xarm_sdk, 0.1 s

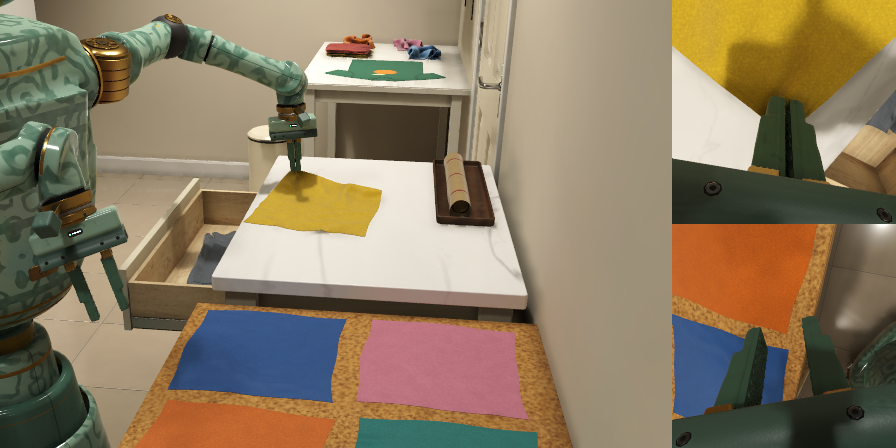R 447 -137 971, 38 1 -93, -65 -71 -27, 28. L 187 727 880, 6 3 -100, -77 -63 -7, 2. Base. Camera 1139 -761 1461, -45 81 -38, 87 50 2
right.set_servo_cartesian([446.6, -136.8, 971.5, -164.0, -15.3, -46.6])
right.set_gripper_position(218)
left.set_servo_cartesian([187.2, 727.5, 879.7, -176.2, -0.9, -50.8])
left.set_gripper_position(15)
base.move(0.0, 0.0, 0.0)

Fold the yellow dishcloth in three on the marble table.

right.set_servo_cartesian([446.9, -136.9, 971.3, -164.0, -15.3, -46.6])
left.set_servo_cartesian([207.5, 718.4, 880.0, -176.2, -0.9, -51.5])
left.set_gripper_position(34)
base.move(-11.4, 6.3, 0.6)
